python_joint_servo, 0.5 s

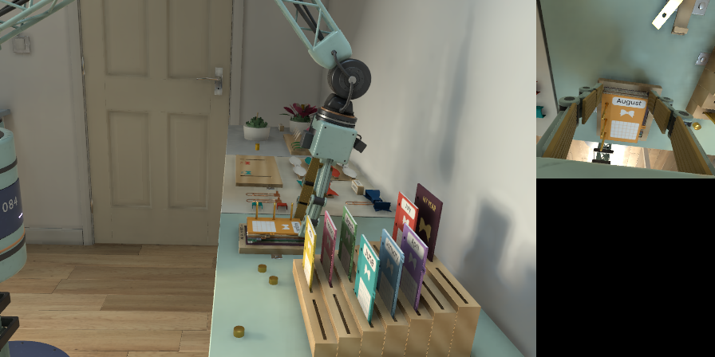R joints 4 54 86 -2 51 -4, 846 -66 54, -20 -1 -98, 3 -100 0, 90. Torso joints 149. Base. Camera 701 -1068 466, 5 95 -30, 100 -3 6
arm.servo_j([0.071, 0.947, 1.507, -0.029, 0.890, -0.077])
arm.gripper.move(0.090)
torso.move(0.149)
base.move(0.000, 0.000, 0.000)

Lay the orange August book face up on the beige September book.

arm.servo_j([0.071, 0.949, 1.506, -0.029, 0.891, -0.077])
arm.gripper.move(0.104)
